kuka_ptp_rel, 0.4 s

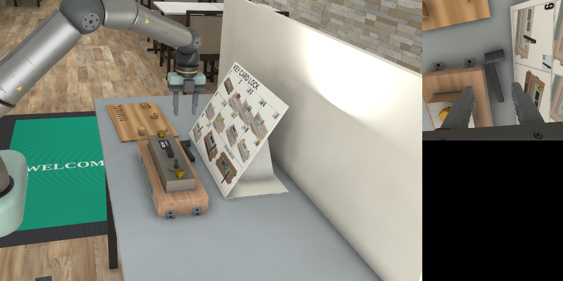R joints -4 41 25 75 -18 68 -57, 616 201 138, -1 0 -100, 100 -4 -1, 47. Torso joints 512. Base. Camera 284 -1063 656, 29 86 -43, 95 -29 6

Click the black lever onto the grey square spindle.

PTP_REL {A1 -1.94, A2 6.21, A3 -0.32, A4 0.35, A5 -3.19, A6 -5.48, A7 -4.02}
